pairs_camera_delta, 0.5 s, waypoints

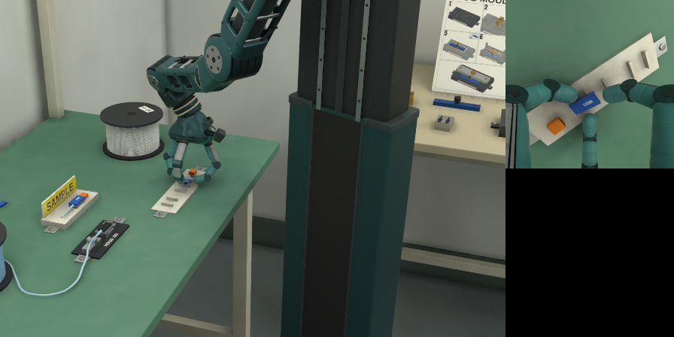R -149 32 1736, -13 98 13, -96 -9 -28, 35, tips 0 -25 137, 22 13 136, -22 13 137. Base. Camera 1618, 2 -89 -45

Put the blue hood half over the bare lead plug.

position x=+0 y=+0 z=+0 grip=-16 thumb thumb_x=+0 thumb_y=+8 thumb_z=+0 index index_x=-7 index_y=-4 index_z=+0 middle middle_x=+8 middle_y=-4 middle_z=+0 | base forward=+0 left=+0 turn_left=+0.0
